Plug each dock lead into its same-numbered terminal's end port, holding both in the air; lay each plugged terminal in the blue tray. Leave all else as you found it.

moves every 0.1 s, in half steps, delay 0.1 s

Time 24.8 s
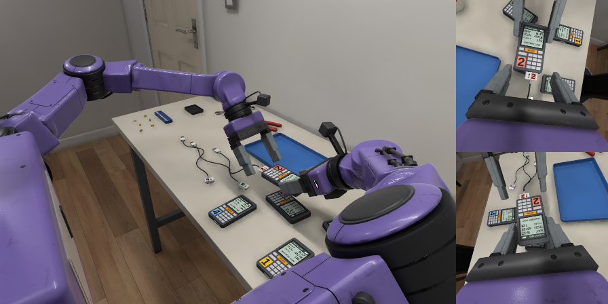C530 R534609398450559563578499563059e531548290 L520607412540578451422500437080e415554437

L536502470492500493500
L536504466491500492500
L527504470492500493500
L516502481494500494500
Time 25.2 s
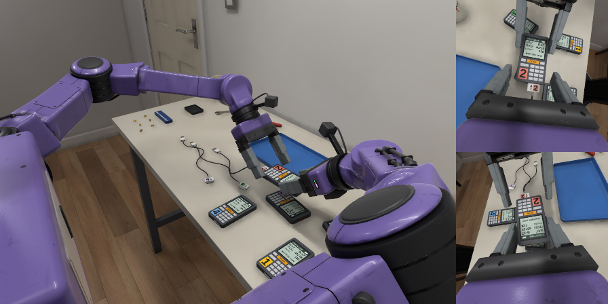C530 R534609398450559563578499563059e531548290 L525608408542574448422499437080e419556436

hold
hold
L500498500
hold
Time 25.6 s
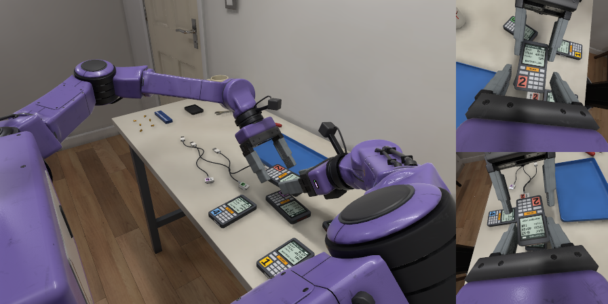C530 R534609398450559563578499563059e531548290 L527608405543572446422500437080e420557436

hold
L500498500500500500460
L500500500500500500460
L500500500500500500460
L500500500500500500490
L500500500502500501490
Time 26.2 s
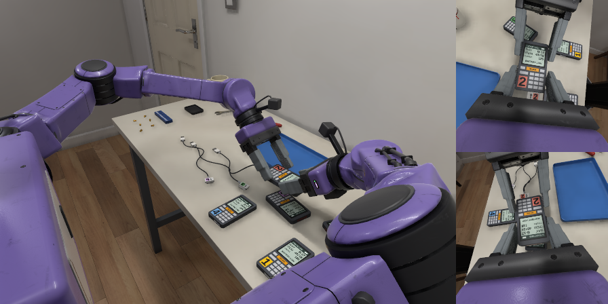C530 R534609398450559563578499563059e531548290 L527608405543572446422500437059e420557436

L500500500502500501490
hold
L498500499500500500500
hold
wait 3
